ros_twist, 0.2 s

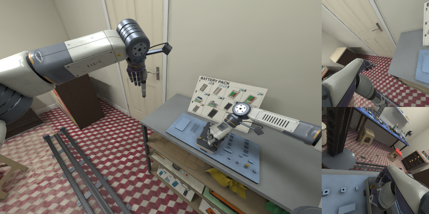R 414 -385 51, 0 1 -100, -10 99 1, 7, tips 18 31 106, 18 63 108, 7 43 74, -10 40 66, -22 39 60. L 589 -40 341, 0 0 -100, -100 0 0, 96, tips 15 12 123, 21 -106 124, 4 -106 125, -13 -107 122, -28 -104 102. Base. Camera 136 -20 558, 79 -18 -58, -23 -97 0

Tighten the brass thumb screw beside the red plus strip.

right_twist: {linear: {x: -0.006, y: 0.004, z: -0.002}, angular: {x: 0.01, y: -0.01, z: 1.94}}
right_gripper: {position: 0.007}
right_thumb: {thumb_x: 0.000, thumb_y: 0.000, thumb_z: 0.000}
right_index: {index_x: 0.000, index_y: 0.000, index_z: 0.000}
right_middle: {middle_x: 0.000, middle_y: 0.000, middle_z: 0.000}
right_ring: {ring_x: 0.000, ring_y: 0.000, ring_z: 0.000}
right_little: {little_x: 0.000, little_y: 0.000, little_z: 0.000}
left_twist: {linear: {x: 0.000, y: 0.000, z: 0.000}, angular: {x: 0.00, y: 0.00, z: 0.00}}
left_gripper: {position: 0.096}
left_thumb: {thumb_x: 0.000, thumb_y: 0.000, thumb_z: 0.000}
left_index: {index_x: 0.000, index_y: 0.000, index_z: 0.000}
left_middle: {middle_x: 0.000, middle_y: 0.000, middle_z: 0.000}
left_ring: {ring_x: 0.000, ring_y: 0.000, ring_z: 0.000}
left_little: {little_x: 0.000, little_y: 0.000, little_z: 0.000}
cmd_vel: {linear: {x: 0.000, y: 0.000}, angular: {z: 0.00}}
